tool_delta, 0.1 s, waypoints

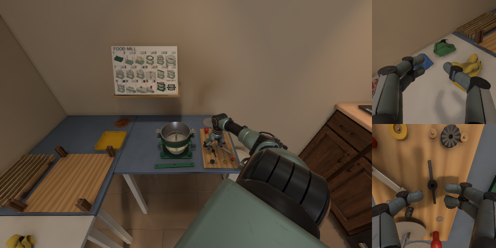R 185 724 614, -2 100 0, -99 -2 -15, 32, tips 0 -26 129, 12 24 131, -12 24 131. L -585 532 -57, -91 34 23, 36 39 85, 32, tips 0 25 145, 12 -24 147, -12 -24 147. Base. Head -48 40. Camera 776, 0 64 76, 100 0 0

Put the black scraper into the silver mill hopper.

R496494501501501495499t500500500i500500500m500500500 L500500500500500500501t500501500i500500500m500499500 B500500501 E501501
